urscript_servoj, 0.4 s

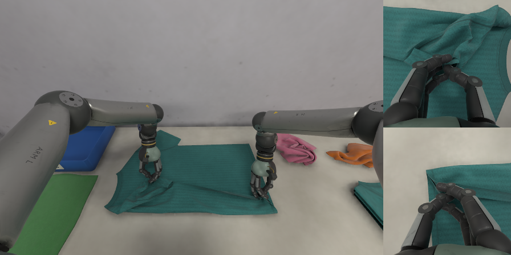R joints 95 33 -128 82 -79 32 42, 434 -289 38, -53 0 -85, 0 100 1, 0, tips 0 7 141, 23 -11 141, 0 20 153, -23 -11 140. L joints 95 12 -133 65 -73 45 47, 505 178 41, -50 -1 -87, -1 100 0, 0, tips 0 2 141, 23 0 143, 0 -14 148, -23 -2 144. Torso joints 739. Base. Head 0 42. Camera 140 -1 672, 74 0 -67, 0 -100 0
servoj([1.6591, 0.5683, -2.2376, 1.4330, -1.3704, 0.5667, 0.7338]) # right
rq_move(255) # right
set_thumb([0.000, 0.007, 0.141]) # right
set_index([0.023, -0.011, 0.141]) # right
set_middle([0.000, 0.020, 0.153]) # right
set_ring([-0.023, -0.011, 0.140]) # right
servoj([1.6537, 0.2040, -2.3255, 1.1265, -1.2822, 0.7918, 0.8194]) # left
rq_move(255) # left
set_thumb([0.000, 0.002, 0.141]) # left
set_index([0.023, 0.000, 0.143]) # left
set_middle([0.000, -0.014, 0.148]) # left
set_ring([-0.023, -0.002, 0.144]) # left
set_torso([0.739])
set_base([0.000, 0.000, 0.0000])
set_head([-0.0016, 0.7345])

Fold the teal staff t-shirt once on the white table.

servoj([1.6989, 0.6451, -2.2016, 1.5685, -1.3519, 0.4926, 0.8143]) # right
set_thumb([0.000, 0.021, 0.131]) # right
set_index([0.023, -0.010, 0.141]) # right
set_middle([0.000, -0.013, 0.139]) # right
servoj([1.7275, 0.3112, -2.2445, 1.3499, -1.2496, 0.6678, 0.9568]) # left
set_thumb([0.000, -0.014, 0.131]) # left
set_index([0.023, 0.004, 0.142]) # left
set_middle([0.000, 0.005, 0.140]) # left
set_ring([-0.023, 0.003, 0.141]) # left
